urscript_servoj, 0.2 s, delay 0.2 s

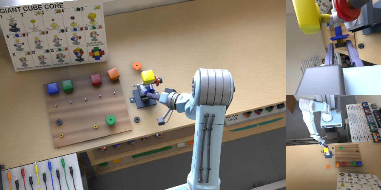R joints 15 45 -6 129 86 80 -123, 537 -3 168, 60 68 -42, -2 -51 -86, 30. Torso joints 553. Base. Camera 82 235 1336, 36 -16 -92, -28 -96 6
servoj([0.2655, 0.7836, -0.1108, 2.2515, 1.4954, 1.3889, -2.1529])
rq_move(149)
set_torso([0.553])
set_base([0.000, 0.000, 0.0000])

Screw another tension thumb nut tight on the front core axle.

servoj([0.2423, 0.8257, -0.0914, 2.2575, 1.5488, 1.3967, -2.2062])
rq_move(154)
set_base([0.000, 0.000, 0.0006])
